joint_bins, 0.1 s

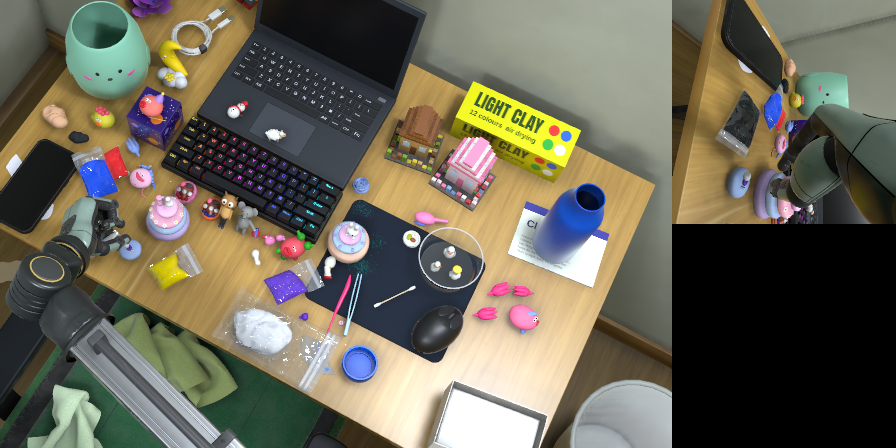R joints 15 90 202 202 129 72 -161, 831 -372 61, -43 -51 -74, 76 -64 0, 4, tips 15 33 124, 16 60 125, 6 44 75, -10 40 66. Torso joints 456. Camera 362 15 1470, 12 -37 -92, -88 -47 8

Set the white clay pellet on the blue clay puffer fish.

128 131 126 126 129 130 125 35 128 125 128 128 131 128 128 128 128 128 128 128 128
